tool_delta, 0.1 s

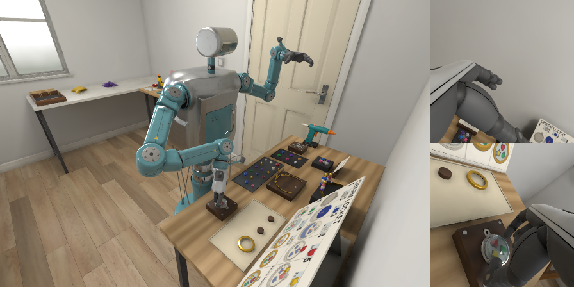R 23 602 588, 0 100 0, -23 0 -97, 25, tips 17 19 107, 17 74 108, 7 45 64. L 419 139 1077, -26 24 -94, -96 2 27, 96, tips 15 12 123, 21 -106 124, 4 -106 125. Base. Camera 636, 0 49 87, 100 0 0

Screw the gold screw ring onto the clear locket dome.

R500500500500500500506t499496501i499505500m500499507
